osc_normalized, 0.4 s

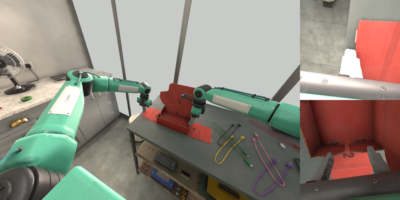R 671 -1 75, 1 5 -100, 100 1 1, 67. L 681 358 13, 3 7 -100, -14 -99 -7, 0. Base. Camera 133 40 548, 74 36 -56, 44 -90 0

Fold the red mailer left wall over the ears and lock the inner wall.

[0.000, 0.000, 0.000, 0.000, 0.000, 0.000, -0.23, -0.025, 0.000, 0.031, -0.070, -0.303, 0.076, 1.00, 0.000, 0.000, 0.000]
